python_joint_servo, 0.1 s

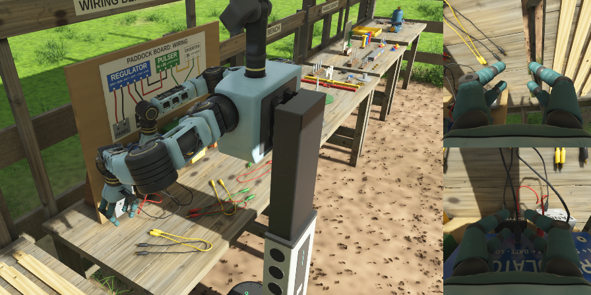R joints 79 -3 -97 68 81 -80 -16, 459 88 213, 2 0 -100, 1 100 0, 21, tips 19 -19 131, 19 18 131, -19 19 131, -19 -19 131. L joints 69 109 -92 134 78 -66 -72, 297 402 236, 7 -1 -100, 17 99 0, 35, tips 19 26 131, 19 -26 131, -19 -26 131, -19 26 131. Torso joints 857. Base. Camera -489 977 992, 49 -72 -49, -83 -56 -2
right.servo_j([1.382, -0.061, -1.691, 1.185, 1.417, -1.391, -0.287])
right.gripper.move(0.021)
right.move_thumb(0.019, -0.019, 0.131)
right.move_index(0.019, 0.018, 0.131)
right.move_middle(-0.019, 0.019, 0.131)
right.move_ring(-0.019, -0.019, 0.131)
left.servo_j([1.204, 1.897, -1.597, 2.336, 1.362, -1.158, -1.261])
left.gripper.move(0.035)
left.move_thumb(0.019, 0.026, 0.131)
left.move_index(0.019, -0.026, 0.131)
left.move_middle(-0.019, -0.026, 0.131)
left.move_ring(-0.019, 0.026, 0.131)
torso.move(0.857)
base.move(0.000, 0.000, 0.000)

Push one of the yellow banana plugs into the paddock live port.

right.servo_j([1.430, 0.001, -1.693, 1.396, 1.435, -1.422, -0.101])
right.gripper.move(0.022)
right.move_index(0.019, 0.019, 0.131)
right.move_middle(-0.019, 0.020, 0.131)
right.move_ring(-0.019, -0.020, 0.131)
left.servo_j([1.204, 1.896, -1.597, 2.335, 1.362, -1.159, -1.262])
left.gripper.move(0.036)
left.move_thumb(0.019, 0.025, 0.131)
